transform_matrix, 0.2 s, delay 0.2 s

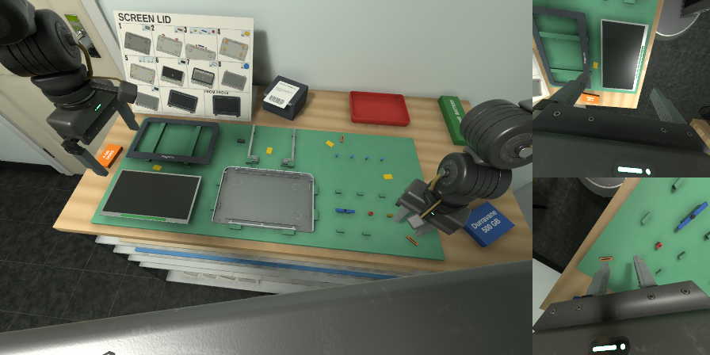R 295 -368 73, 0 1 -100, 75 66 0, 42. L 475 249 234, 0 0 -100, -94 35 0, 110. Base. Head -7 58. Camera 119 -8 625, 53 -7 -85, -13 -99 0
right matrix: -0.661 0.750 -0.004 0.295 0.750 0.661 0.007 -0.368 0.008 0.001 -1.000 0.073; gripper: 0.042
left matrix: -0.351 -0.936 -0.004 0.475 -0.936 0.351 -0.001 0.249 0.002 0.003 -1.000 0.234; gripper: 0.110
base: 0.000 0.000 0.000
head: -0.126 1.007

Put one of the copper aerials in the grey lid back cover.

right matrix: -0.547 0.837 0.001 0.275 0.837 0.547 -0.003 -0.399 -0.003 -0.001 -1.000 0.043; gripper: 0.043
left matrix: -0.343 -0.939 -0.003 0.477 -0.939 0.343 -0.003 0.249 0.004 0.002 -1.000 0.234
head: -0.123 1.007
